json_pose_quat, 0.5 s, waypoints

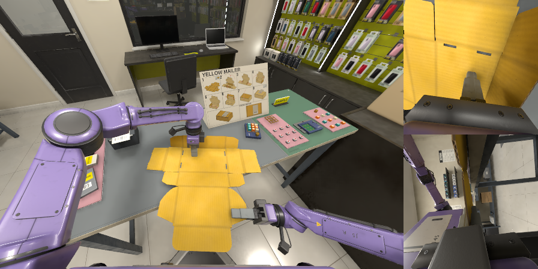R 256 -115 6, 4 100 -1, 8 -1 -100, 6. L 506 33 15, -20 0 -98, 98 -3 -20, 0. Base. Head 0 46. Camera 128 -1 533, 70 0 -72, 0 -100 0
{"right": {"position": [0.256, -0.115, 0.006], "rotation": [0.703, -0.710, -0.017, -0.042], "gripper": 0.006}, "left": {"position": [0.506, 0.033, 0.015], "rotation": [0.072, -0.715, -0.692, 0.072], "gripper": 0.000}, "base": [0.000, 0.000, 0.000], "head": [-0.002, 0.801]}

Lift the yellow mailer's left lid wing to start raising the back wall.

{"right": {"position": [0.277, -0.115, 0.057], "rotation": [0.706, -0.707, 0.044, 0.018], "gripper": 0.000}, "left": {"position": [0.506, 0.034, 0.006], "rotation": [0.075, -0.715, -0.691, 0.074]}}
